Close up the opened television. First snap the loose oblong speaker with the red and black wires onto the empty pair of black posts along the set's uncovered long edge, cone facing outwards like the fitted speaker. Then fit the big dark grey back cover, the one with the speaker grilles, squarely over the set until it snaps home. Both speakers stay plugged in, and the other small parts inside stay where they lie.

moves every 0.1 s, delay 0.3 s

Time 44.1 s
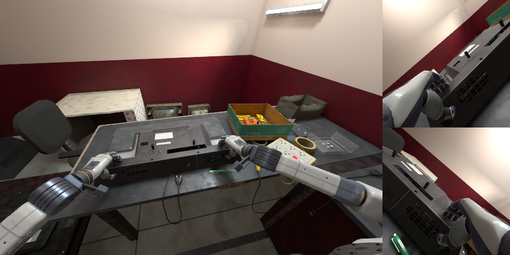C539 R543621358481591538459458581045t515516625i521577626m504575625r488578621l473580609e631588272 L421622334504591541491541409046t515484624i521423625m504424625r488423621l473420610e374603222

R501499501497500499500t500490499i500511500m500511500r500510500l500509500 L497498502497500500500t500510500i499489500m500492500r500489500l500490499
R504487502495500498500t500490500m500514500 L494486501496499500500m500489500
R510472504495500498500m500513500 L489472500496499500500m500489499
R518461503496500498500m500505499l500502500 L483461497497500500500l500499500
R524460502499500499500m500500499 L477460494
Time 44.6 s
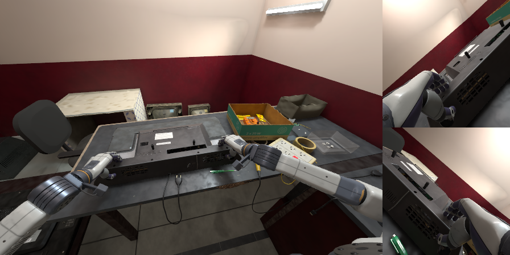C539 R544621357482591536459459581048t515515625i521579626m504576626r488580621l473582609e631587273 L421622334503592539491540409049t515485624i521421626m504423626r488421622l473418610e374602223

R527465502501500500500 L473465492501500499500
R525473503502500501500 L474473493502499499500
R522479503502500501500 L478479494502499500500l500499500
R516486502 L485486496502500500500
R508494501 L493494498
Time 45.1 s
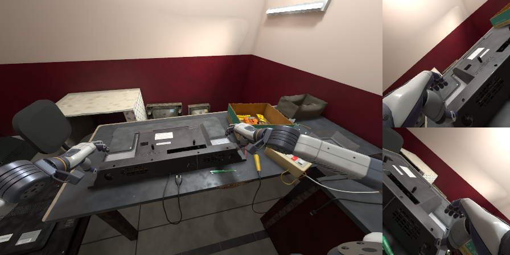C539 R553605358484593532458464583066t515506625i521587625m504588625r488588621l473590609e637569271 L411605331504593536492536407067t515494624i521413625m504412625r488412621l472411609e366586221

hold
L500500501
R500500501
hold
hold
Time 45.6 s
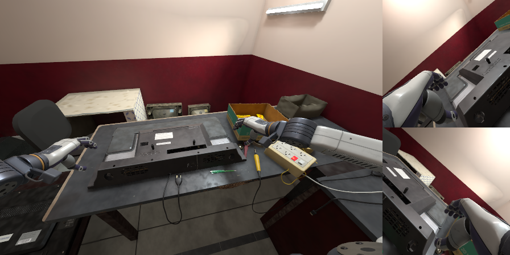C539 R560598359483592534458462582066t515506625i521587625m504587625r488588621l473590609e639556267 L405598330504592539492539408067t515494624i521413625m504412625r488412621l472410609e363574216

hold
hold
hold
hold
hold
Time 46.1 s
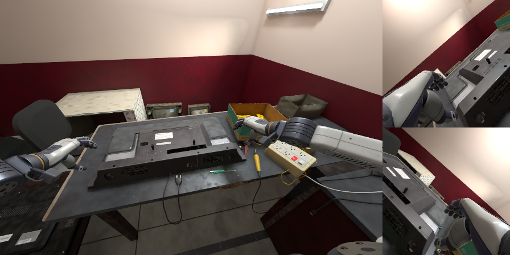C539 R560598359483592534458462582066t515506625i521587625m504587625r488588621l473590609e639556267 L405598330504592539492539408067t515494624i521413625m504412625r488412621l472410609e363574216

hold
hold
hold
hold
hold
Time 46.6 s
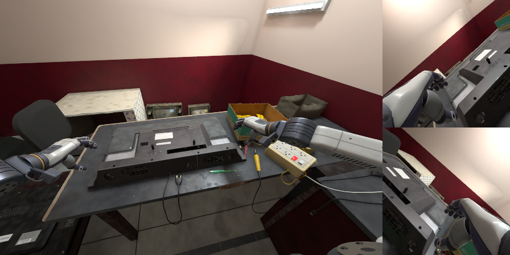C539 R560598359483592534458462582066t515506625i521587625m504587625r488588621l473590609e639556267 L405598330504592539492539408067t515494624i521413625m504412625r488412621l472410609e363574216

done
